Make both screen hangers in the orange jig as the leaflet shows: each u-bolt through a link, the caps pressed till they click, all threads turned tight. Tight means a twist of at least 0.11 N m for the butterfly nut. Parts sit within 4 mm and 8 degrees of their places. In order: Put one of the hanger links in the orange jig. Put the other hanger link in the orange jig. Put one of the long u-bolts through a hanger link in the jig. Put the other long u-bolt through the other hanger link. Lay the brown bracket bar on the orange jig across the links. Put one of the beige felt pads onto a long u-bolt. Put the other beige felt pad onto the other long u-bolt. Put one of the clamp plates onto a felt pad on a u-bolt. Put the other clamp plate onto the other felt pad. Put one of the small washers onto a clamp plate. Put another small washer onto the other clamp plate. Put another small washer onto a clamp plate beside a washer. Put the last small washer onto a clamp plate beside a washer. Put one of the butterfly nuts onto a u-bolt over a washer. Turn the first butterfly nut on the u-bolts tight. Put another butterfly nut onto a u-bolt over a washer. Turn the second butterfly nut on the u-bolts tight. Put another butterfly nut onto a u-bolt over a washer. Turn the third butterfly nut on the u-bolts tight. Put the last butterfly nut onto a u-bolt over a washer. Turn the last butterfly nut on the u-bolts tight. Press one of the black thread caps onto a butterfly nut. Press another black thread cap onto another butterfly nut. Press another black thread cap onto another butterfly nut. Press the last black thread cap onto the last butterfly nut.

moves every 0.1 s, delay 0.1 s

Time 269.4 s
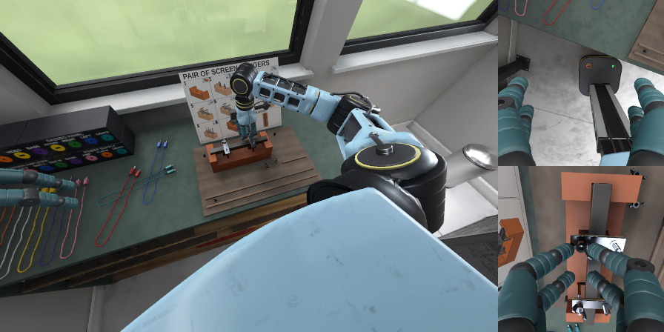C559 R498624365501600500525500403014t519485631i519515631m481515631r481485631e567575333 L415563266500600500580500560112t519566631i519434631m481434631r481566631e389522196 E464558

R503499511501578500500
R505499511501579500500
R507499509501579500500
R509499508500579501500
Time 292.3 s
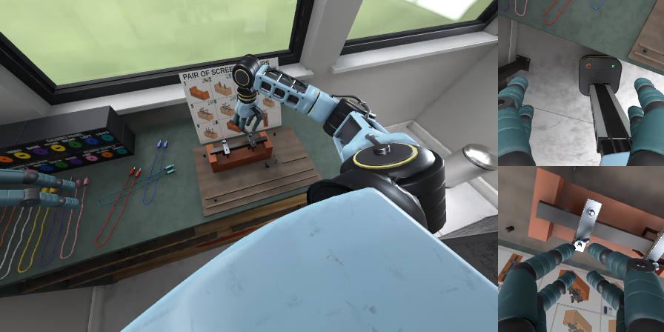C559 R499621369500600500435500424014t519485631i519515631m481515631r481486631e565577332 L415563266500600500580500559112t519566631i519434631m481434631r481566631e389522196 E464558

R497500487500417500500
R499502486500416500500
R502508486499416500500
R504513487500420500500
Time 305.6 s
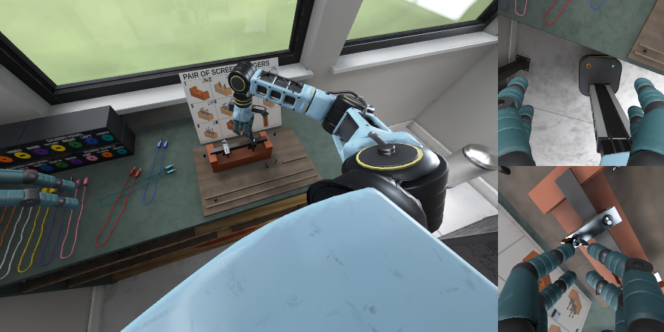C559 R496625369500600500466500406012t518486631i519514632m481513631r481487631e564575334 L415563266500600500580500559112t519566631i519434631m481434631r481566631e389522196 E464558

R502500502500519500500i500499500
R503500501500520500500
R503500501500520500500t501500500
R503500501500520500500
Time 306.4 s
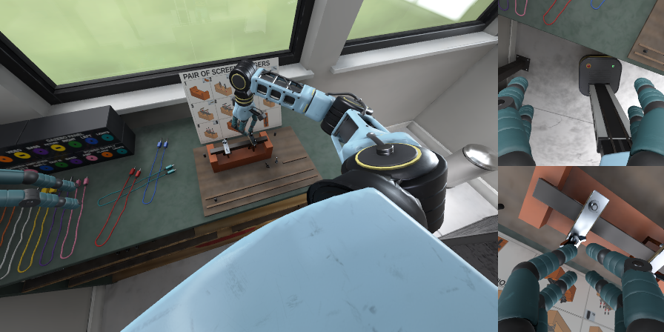C559 R497625371500600500431500428008t518489630i519513631m481513632r481487631e564576333 L415563266500600500580500559112t519566631i519434631m481434631r481566631e389522195 E464558

R506500500500519500500
R506500499500516500500t502497501
R506501498500512500500
R505501497500509500500
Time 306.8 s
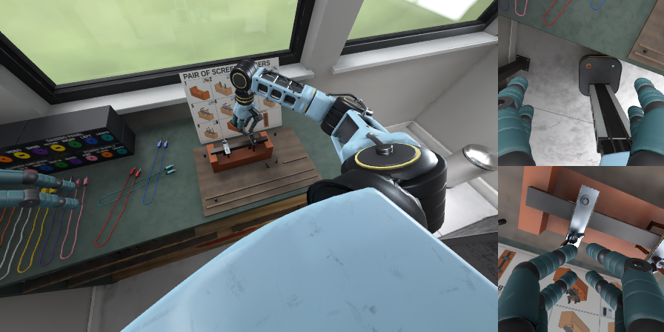C559 R498624372500600501419500441008t518489630i519513631m481513632r481487631e564577332 L416563266500600500580500559112t519566631i519434631m481434631r481566631e389522195 E464558

R505501497499508500500t503496502
R505501496499507500500
R502499498500498500500t503495502
hold
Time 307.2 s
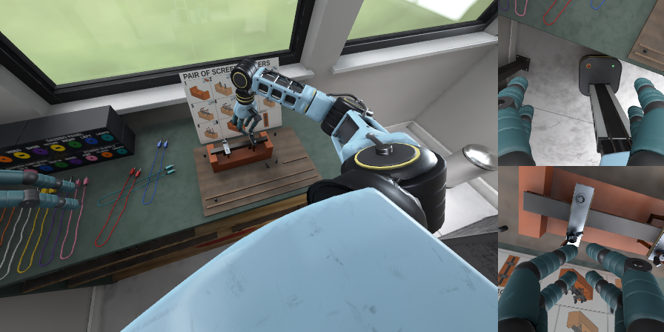C559 R498624372500600500415500447008t518489631i519513631m481513632r481487631e564577332 L416563266500600500580500559112t519566631i519434631m481434631r481566631e389522195 E464558

Rt502494502
Rt502494502
Rt501493502
R503501499500502500500
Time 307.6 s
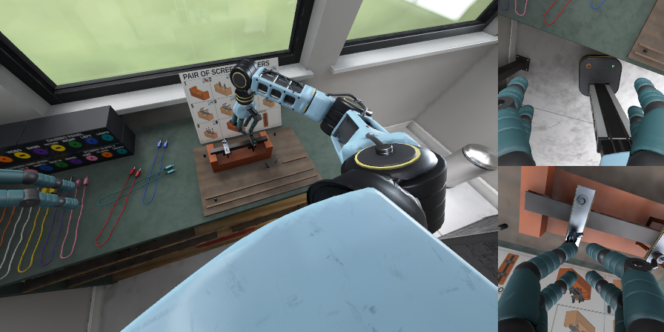C559 R497624372499600501418500443008t520489631i519513631m481513632r481487631e564577333 L415563266500600500580500560112t519566631i519434631m481434631r481566631e389522196 E464558

R506503498499509500500
R508504497499513500500t500493502
R508505497499512499500
Rt500492502
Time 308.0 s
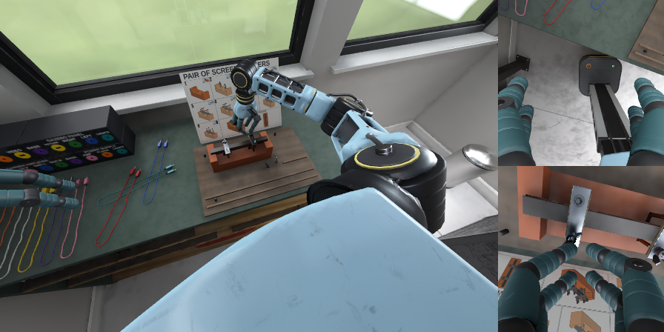C559 R498624372500600500412500452008t519489631i519513631m481513632r481487631e564577333 L415563266500600500580500560112t519566631i519434631m481434631r481566631e389522196 E464558

hold
Rt501491502
hold
Rt502490503
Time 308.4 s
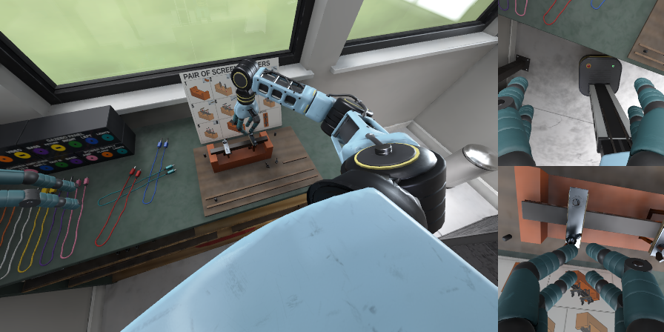C559 R498624372500600500411501455008t518489630i519513631m481513632r481487631e564577333 L416563266500600500580500559112t519566631i519434631m481434631r481566631e389522196 E464558

hold
Rt502489503
R505502498t502487503i500502500m500502500r500498500
R505497498t502486503
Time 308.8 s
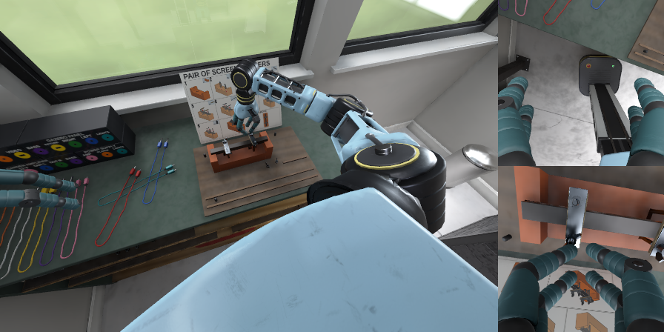C559 R498624372500600500411501455009t518488630i519513631m481513632r481487631e564577333 L416563266500600500580500560112t519566631i519434631m481434631r481566631e389522196 E464558

R505491498t502485503
R505485498
R505483499t502487503r500499500
R503487500t501495502
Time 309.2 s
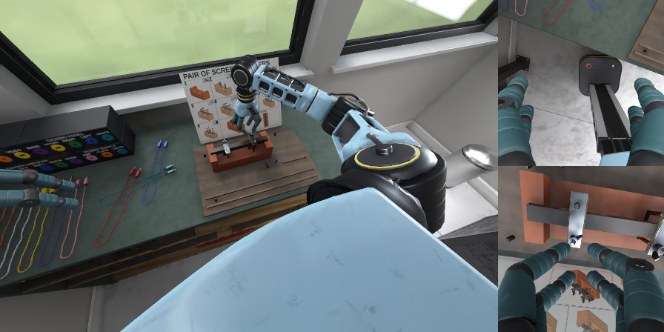C559 R499621372500600500411500455024t520475633i519515632m481515632r481485631e564576333 L415563266500600500580500560112t519566631i519434631m481434631r481566631e389522196 E464558

Rt499507499
R499497499t498510498
Rt498509498
Rt499505499
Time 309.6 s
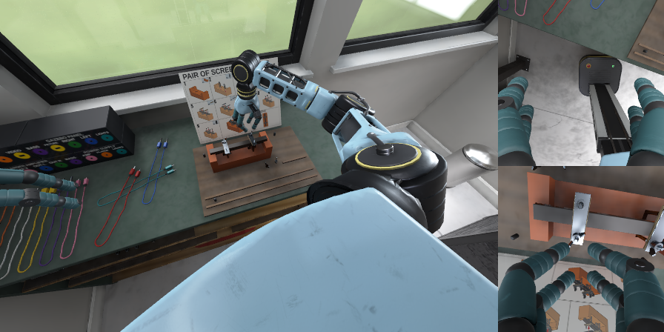C559 R499619372500600500411500455016t519483632i519515632m481515632r481485631e564576333 L415563266500600500580500560112t519566631i519434631m481434631r481566631e389522196 E464558

hold
R501499499500502501500
R502500499500508501500
R504500498500517500500
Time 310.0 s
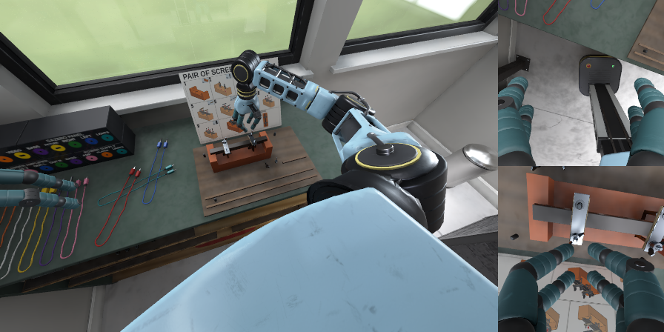C559 R499619372500600500410500457014t518485631i519515632m481515632r481485631e564576333 L415563266500600500580500560112t519566631i519434631m481434631r481566631e389522196 E464558

R507500497500529500500
R510500497500541500500
R512501496500551500500
R513501496500556500500
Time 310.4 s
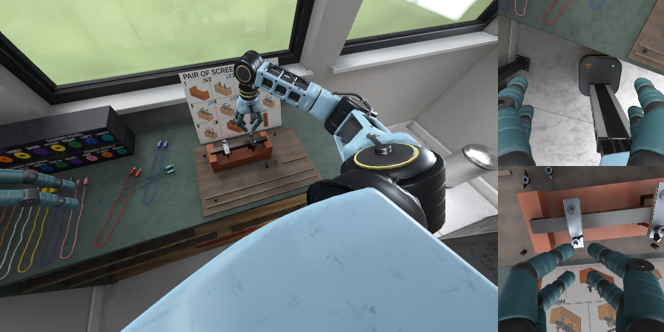C559 R501619371500600500401500485014t518485631i519515632m481515632r481485631e566576333 L415563266500600500580500560112t519566631i519434631m481434631r481566631e389522196 E464558

R513502496500554500500
R511503496500548500500
R508506497500536500500
R506510497500526500500
